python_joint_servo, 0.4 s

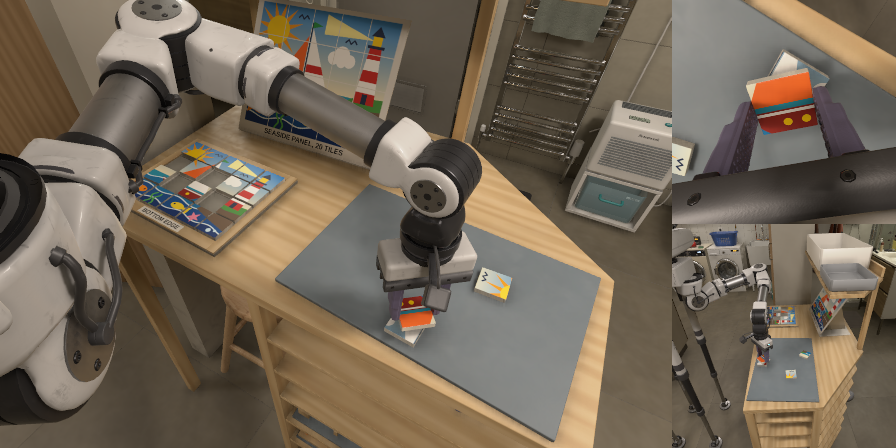R joints -33 101 98 128 86 77 48, 566 -192 54, -1 -1 -100, -63 78 0, 47. Torso joints 631. Base. Camera 222 -266 539, 62 36 -69, 50 -87 -1
arm.servo_j([-0.574, 1.755, 1.703, 2.230, 1.494, 1.346, 0.831])
arm.gripper.move(0.047)
torso.move(0.631)
base.move(0.000, 0.000, 0.000)

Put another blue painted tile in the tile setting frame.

arm.servo_j([-0.934, 1.799, 1.707, 2.325, 1.487, 1.315, 0.567])
arm.gripper.move(0.043)
